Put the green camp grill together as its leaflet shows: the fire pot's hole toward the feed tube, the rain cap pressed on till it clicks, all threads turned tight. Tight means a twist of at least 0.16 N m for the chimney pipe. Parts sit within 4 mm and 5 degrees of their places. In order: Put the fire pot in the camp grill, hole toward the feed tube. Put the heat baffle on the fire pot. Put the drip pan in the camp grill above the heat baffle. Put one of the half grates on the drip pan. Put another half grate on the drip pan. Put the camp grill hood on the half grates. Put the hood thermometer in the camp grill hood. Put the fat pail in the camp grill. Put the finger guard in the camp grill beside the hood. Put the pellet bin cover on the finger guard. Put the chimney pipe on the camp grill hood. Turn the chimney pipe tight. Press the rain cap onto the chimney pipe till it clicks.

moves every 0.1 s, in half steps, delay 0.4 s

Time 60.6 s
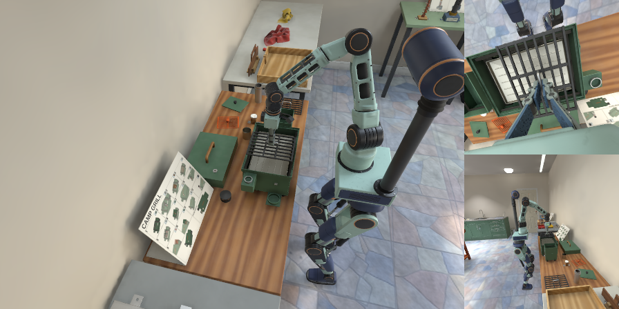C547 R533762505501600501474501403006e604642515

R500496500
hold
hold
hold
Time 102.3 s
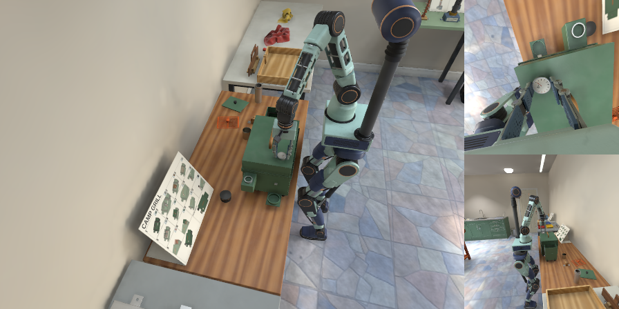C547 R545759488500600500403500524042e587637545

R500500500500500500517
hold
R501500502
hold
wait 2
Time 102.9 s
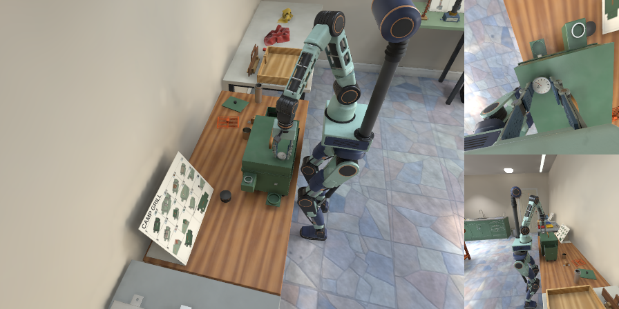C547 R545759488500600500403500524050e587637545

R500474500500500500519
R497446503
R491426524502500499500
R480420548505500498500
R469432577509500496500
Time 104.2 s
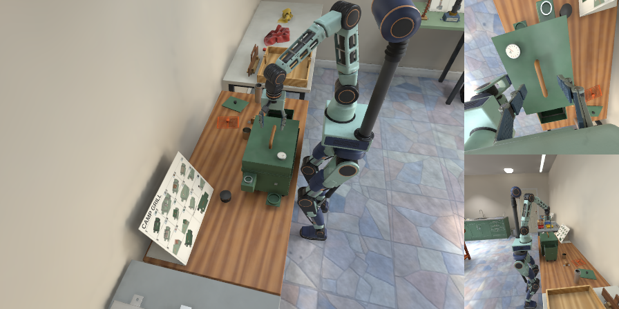C547 R532736520502600509403500524078e601632552

R458536608511500500500
R459544605511500500500
R458552604511500500500
R460566598510500498500
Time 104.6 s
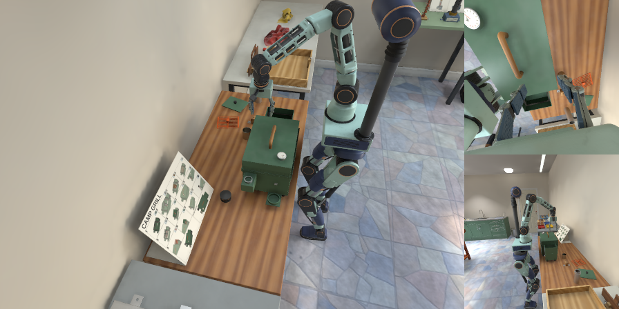C547 R522740545505599516403501524078e594635559

R464576588510500498500
R471588574509500500500
R475602561509500500500e439548531
R483614540507500501500e437554526
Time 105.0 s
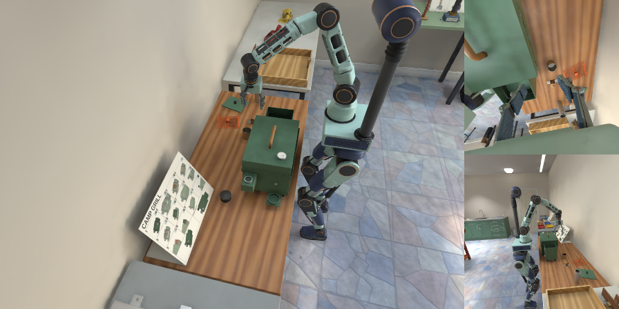C547 R513750569507597523403501525078e583641566

R490618522505500502500e438554514
R496614506e443554505
R499606498
R500586496
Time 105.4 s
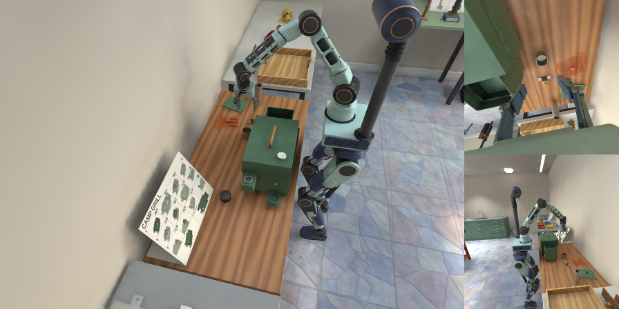C547 R507770584509596528403501525078e568652573

R500562496
R499532498
hold
hold
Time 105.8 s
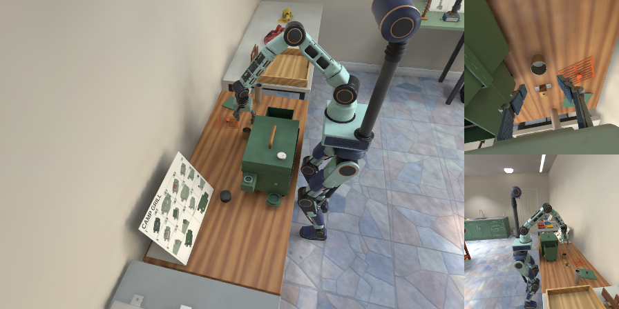C547 R506795586509595530403501526078e557664574

hold
hold
hold
hold
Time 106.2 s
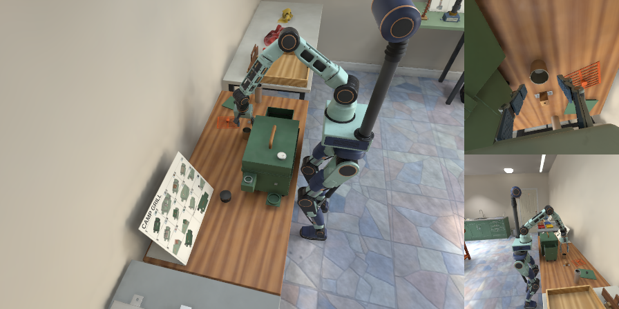C547 R506801586508595530403500526078e555666573

R504516500
R506532499500498500500
R504542500
R502544499
R500538500e482528504
R500528500
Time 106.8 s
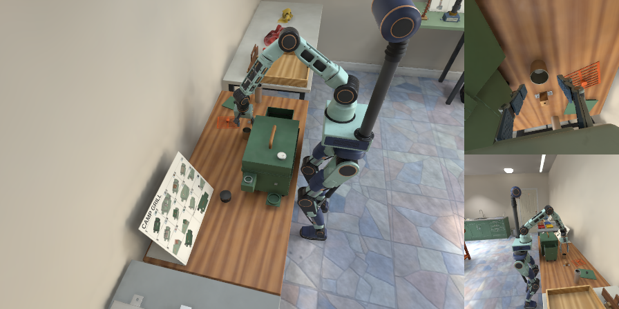C547 R507803586508595530403500525078e554668573

R500514500
R500504500
hold
hold
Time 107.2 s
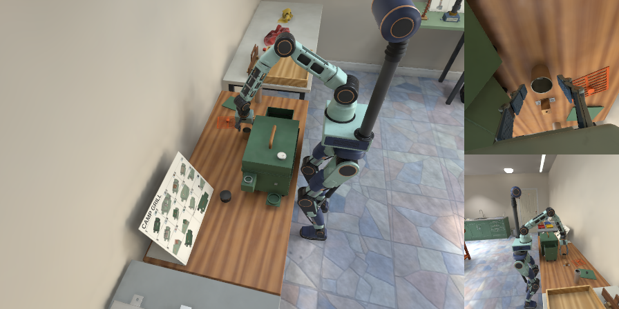C547 R507811586508595530403500525078e550673573

R500500500500500500460
R500500500500500500460
R500500500500500500460
R500500500500500500460
R500500500500500500460
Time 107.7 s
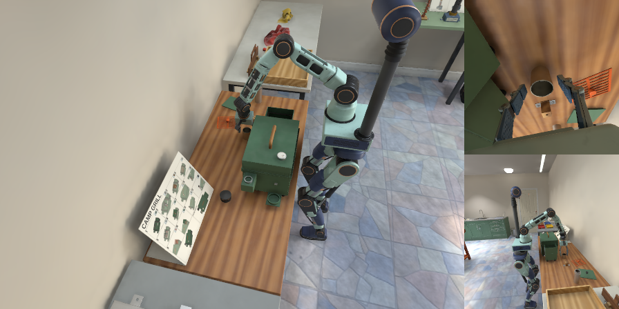C547 R507813586508595530403500525078e550673573

R500500500500500500490
R500500500500500500490
R500500500500500500490
hold
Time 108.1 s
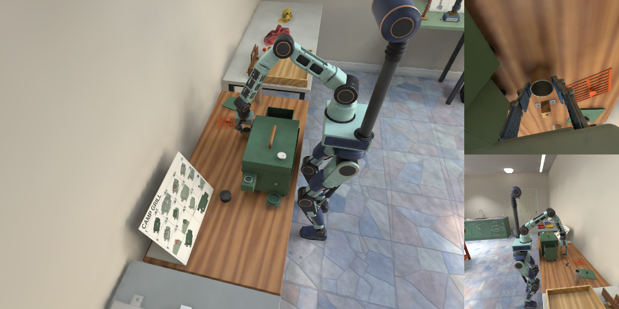C547 R507813586508595530403500525051e550674573

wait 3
R497476497
R490450491500498500500
R473430475
R459420457500496500500
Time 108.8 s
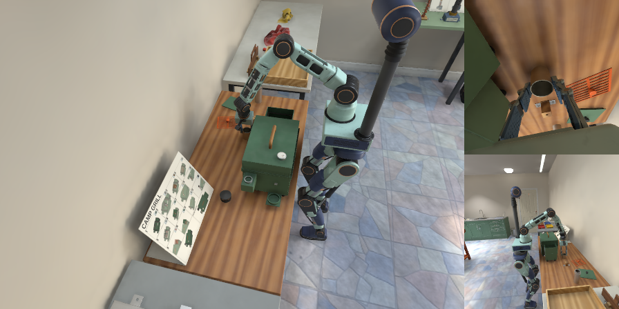C547 R507813586508595530403500525050e550673573

R452412440e514472478
R456412434502496499500e512478477
R457410427502494499500
R465414421500494500500
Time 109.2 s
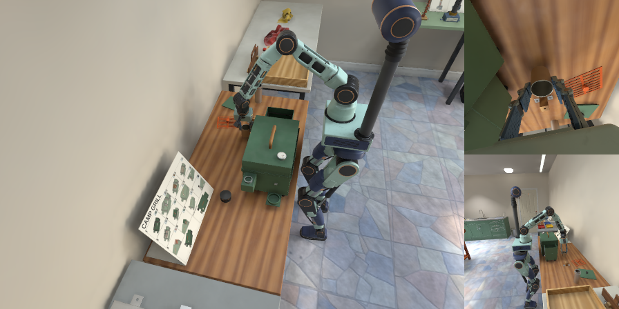C547 R503801582507595530403500523050e554666571

R472416416500494500500
R479416413
R487422412499496498500
R493422405500494500500e510486463
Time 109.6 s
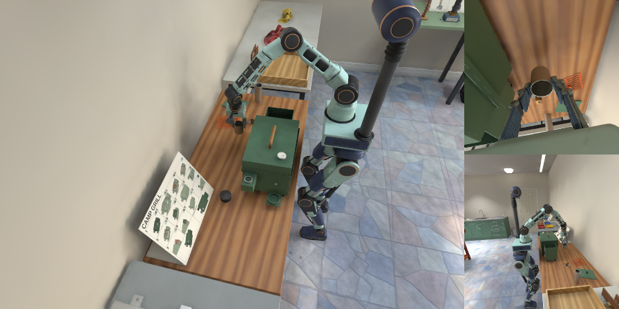C547 R494781567506595531402500519050e557661564

R504428404500494500500e511486465
R510428399500496500500e513486459
R518432398500496500500
R524440400500494500500
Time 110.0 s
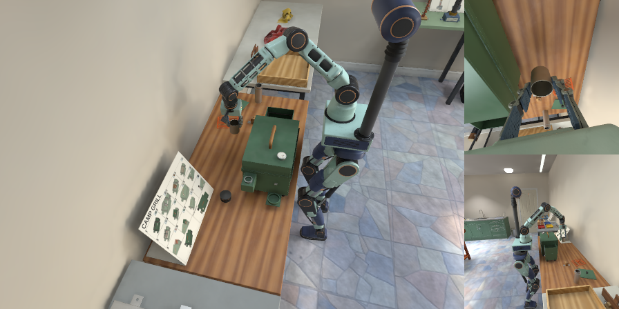C547 R490763548505595531401500515050e559657555

R531444397500494500500
R537450396500496500500
R545456395499496498500
R551464399499494498500e511498460
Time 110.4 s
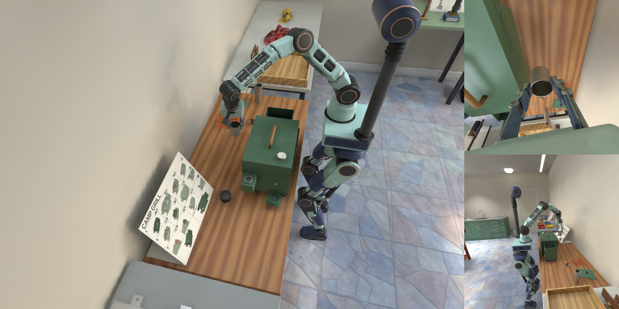C547 R493748526503595531401500511050e563654546

R557472396500494500500e510500458
R560482399500496500500e511502456
R567496398500496500500e509504452
R569510404500496500500
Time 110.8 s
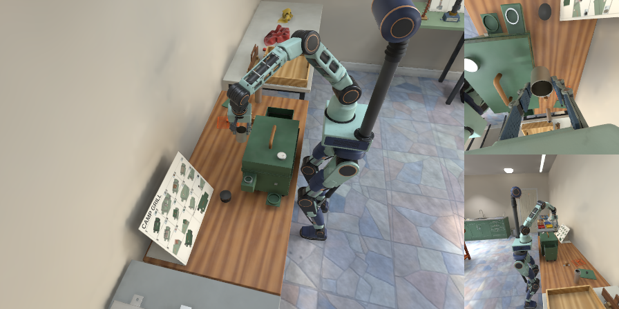C547 R503737503502595531400500507050e566652536

R573528407499494498500
R571548414499494498500
R563572429500496500500
R550590445498498501500
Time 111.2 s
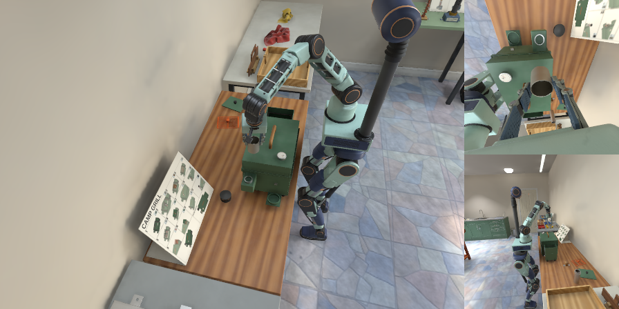C547 R517734480501595531400499503050e568653526

R533608466497498499500e481534471
R517614484e473540479
R507616495498498501500e471542480
R502604499e477540482
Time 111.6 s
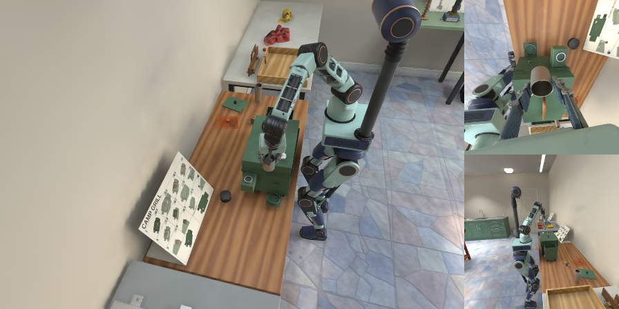C547 R531747463500595532400500500050e569658515

R503584501
R500560500
R500530500
R500508500
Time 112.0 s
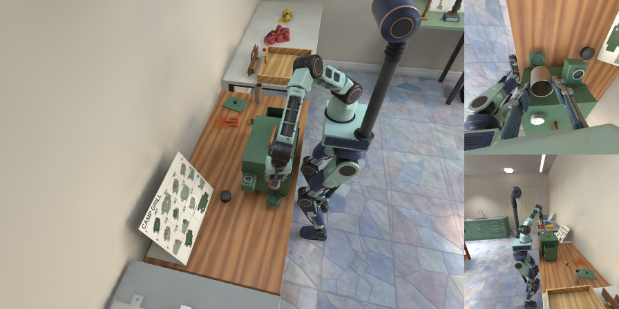C547 R535772460500595532400500499050e563667510

hold
hold
hold
hold
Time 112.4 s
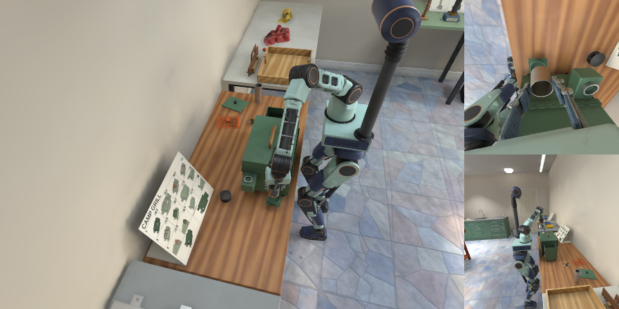C547 R535783460499595531400500499050e561671508

hold
R502516505
R504534514501500497500
R506546519e499508492
R508548523e503504488
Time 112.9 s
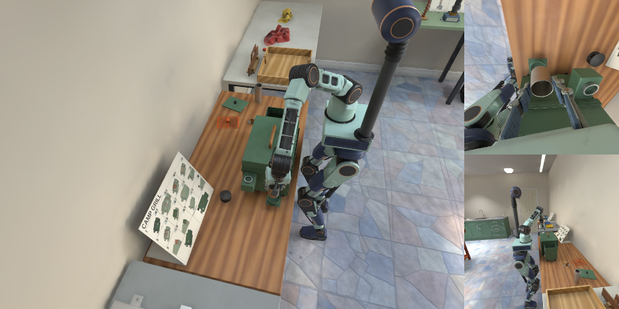C547 R535782460499595531400500499050e561671508

R507546516e506506484
R506544513e507508482
R502534505e507508482
R501524502e506508484
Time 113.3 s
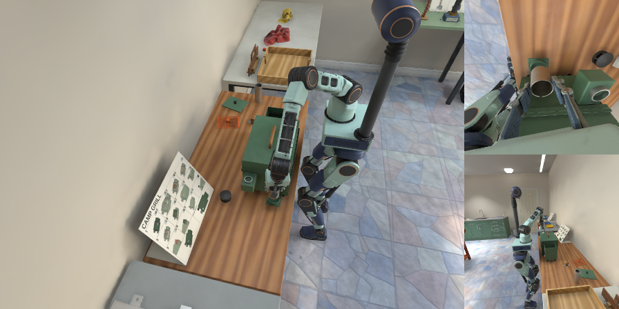C547 R536791463500595532400501499050e561673506

R500522500e506510484
R500524500e504510485
R500520500
R500516500
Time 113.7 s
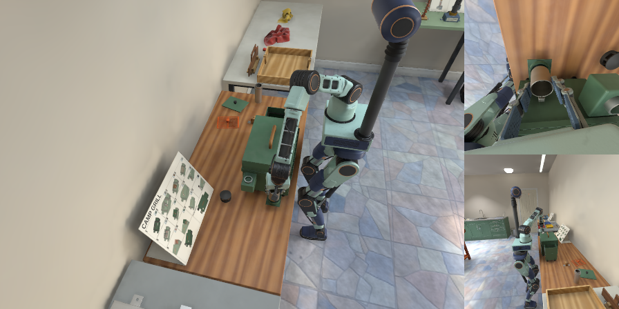C547 R537799465501595532400501499050e562675502

hold
hold
hold
R500502500500500500517
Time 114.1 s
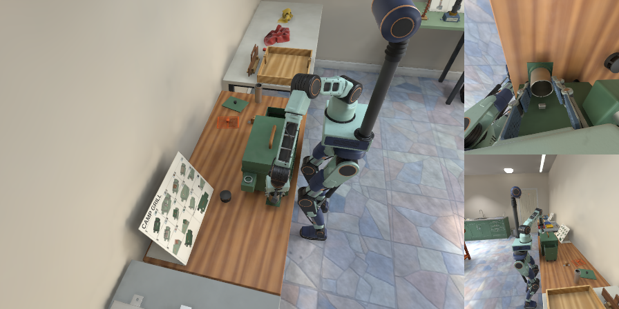C547 R537804465501595532400501499050e562677500

hold
hold
R500500500
hold
hold
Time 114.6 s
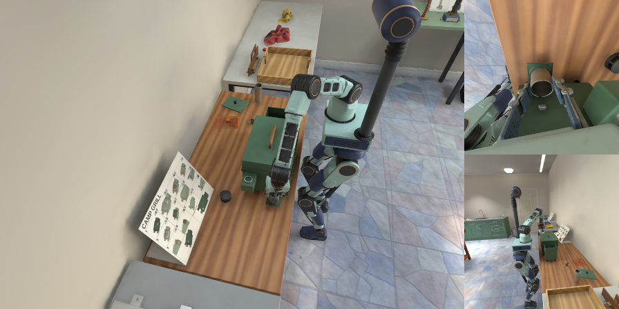C547 R537804465500595532400501499052e563677500

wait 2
R500474500
R500444500500500500481
R500412500
R500394500
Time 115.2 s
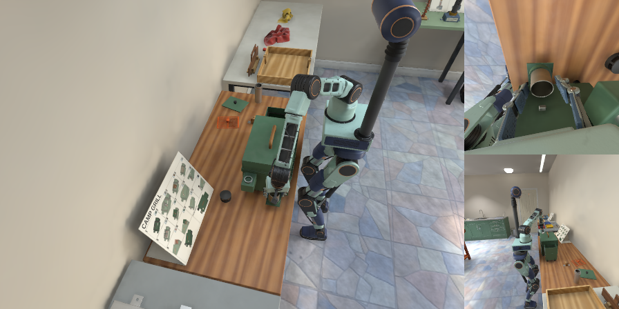C547 R537804465500595532400501499067e563677500

R499382498e525444537
R500376500
R497376503499502498500
R494376511
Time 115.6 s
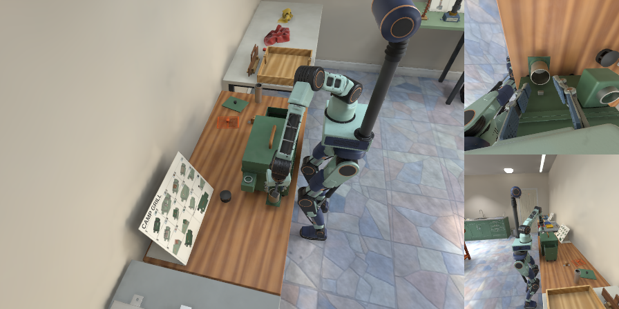C547 R537787465500595531400500499048e567666505

R484390538497500497500
R474406566493500499500
R465430594491502500500
R462454607490502498500
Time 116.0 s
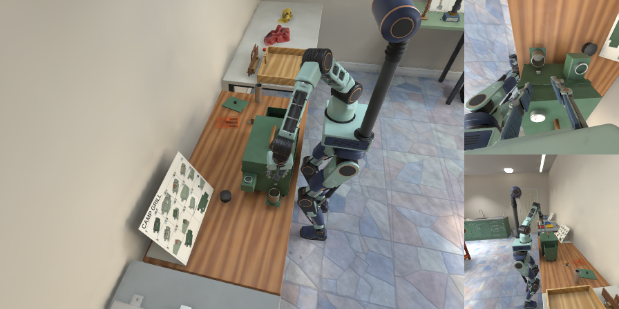C547 R536760466500595530400500499048e574654514

R457474611490502498500
R456486618491502500500
R458496617491500500500e519480562
R457502615491500500500
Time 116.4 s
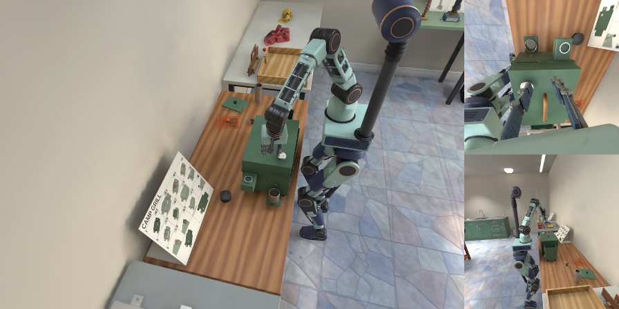C547 R529744484500597523400501499048e582643529

R457510615491502500500
R458516617491502500500
R459520614489500500500
R457524615489500500500
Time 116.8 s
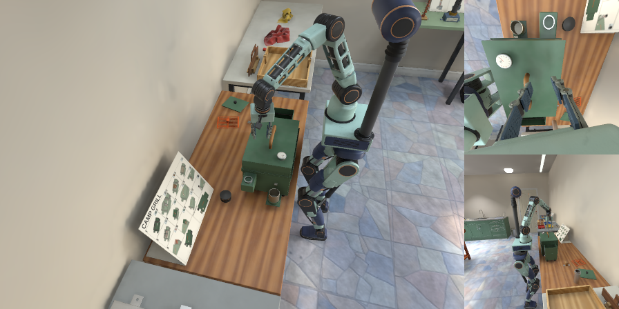C547 R520742510501599515400501500048e586638543

R458530617492502501500
R458532613492500501500
R458534608492500501500
R460540612492502501500
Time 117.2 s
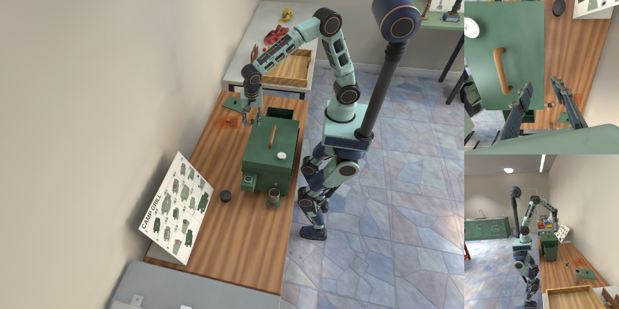C547 R510746535501600507400501500048e585638552

R459544610491502500500e460536563
R461546609492500501500
R462550607492500501500
R463554604492500501500
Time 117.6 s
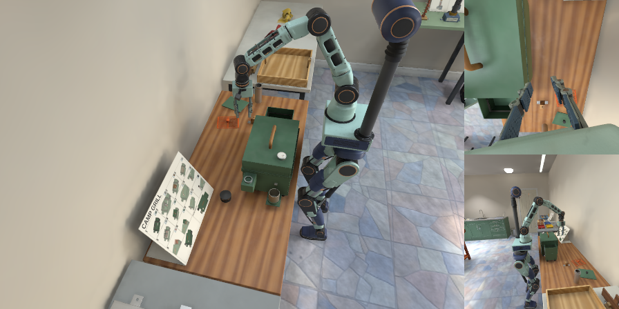C547 R501754560501600500400501501048e577643563

R462560602492502501500
R461564600492502501500
R463568595492500501500
R467576593492500501500
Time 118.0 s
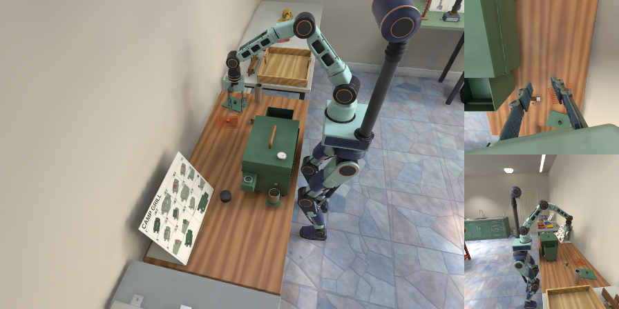C547 R492765584501600493400501501048e568655578

R469584588493502503500
R469592579493502503500
R475596561495500502500
R482596547496500502500
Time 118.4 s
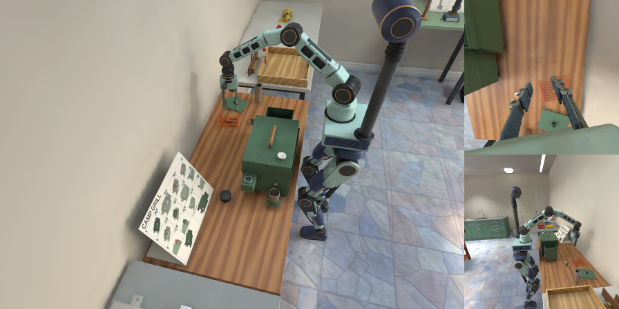C547 R484780605501599486400502502048e558673592

R488580527496500502500
R492560512
R496532502
R497510499
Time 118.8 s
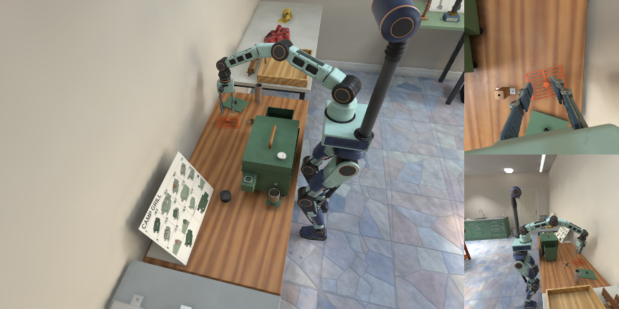C547 R478800620501598480400501502048e552699600

hold
hold
hold
hold
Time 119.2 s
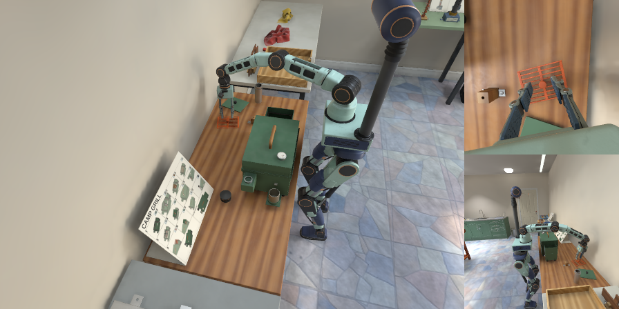C547 R477809622500598479400501502048e550707601

hold
R502512505500502500500
R505524511
R504536509
R499536503
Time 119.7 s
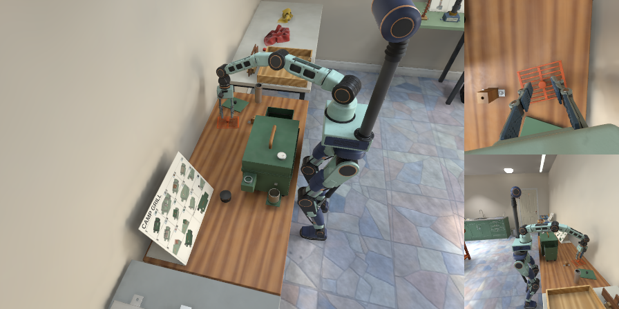C547 R477809622500598479400500502048e550706601

R499534498
R499526498501500502500
R500512500
hold
